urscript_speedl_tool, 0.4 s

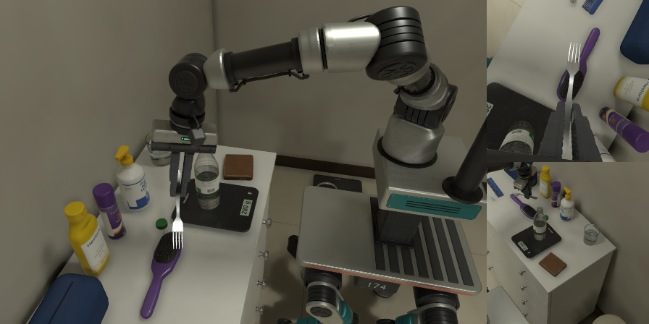R -142 578 584, -18 98 -10, -96 -20 -17, 11. Camera 772, 1 65 76, 100 -1 0

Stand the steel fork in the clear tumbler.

speedl(in_tool([-0.237, 0.023, -0.045, -0.20, -0.51, -0.27]), a=5)
rq_move(255)
